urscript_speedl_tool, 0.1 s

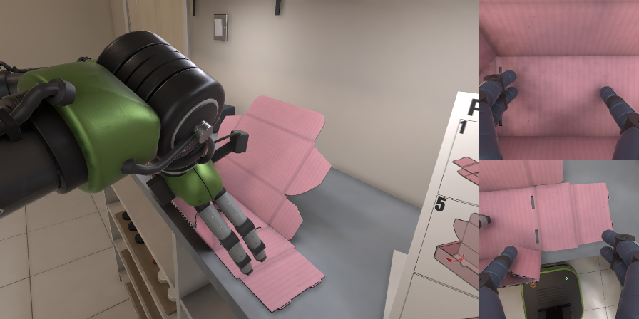R -6 257 307, 40 90 16, 54 -9 -84, 107, tips 0 -63 145, 12 61 146, -12 61 147. L -56 292 485, 33 91 24, 51 5 -86, 105, tips 0 62 145, 12 -61 147, -12 -61 147. Base. Camera 313, 2 42 91, 100 -5 0

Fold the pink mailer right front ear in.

speedl(in_tool([0.043, 0.100, 0.009, 0.00, 0.00, 0.00]), a=5) # right
rq_move(41) # right
set_thumb([0.000, 0.000, 0.000]) # right
set_index([0.000, 0.000, 0.000]) # right
set_middle([0.000, 0.000, 0.000]) # right
speedl(in_tool([0.000, 0.000, 0.000, 0.00, 0.00, 0.00]), a=5) # left
rq_move(36) # left
set_thumb([0.000, 0.000, 0.000]) # left
set_index([0.000, 0.000, 0.000]) # left
set_middle([0.000, 0.000, 0.000]) # left
set_base([0.000, 0.000, 0.00])
